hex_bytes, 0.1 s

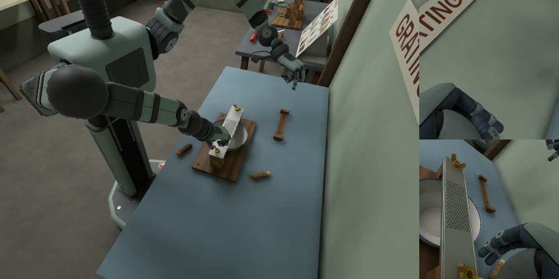R 34 613 516, 2 100 7, 90 -4 44, 26, tips 12 20 104, 20 59 106, 5 59 105, -8 34 56. L 304 481 676, 27 91 -32, -58 42 70, 0, tips 18 -37 67, 14 -40 104, 6 -36 62, -8 -34 55. Base. Camera 751, 1 75 66, 100 -1 0

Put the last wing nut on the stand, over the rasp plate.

8037FF7F07C581E6D0ACF800800800800800800800800800800800800800800800800800800FFF800800800800800800800800800800800800800800800
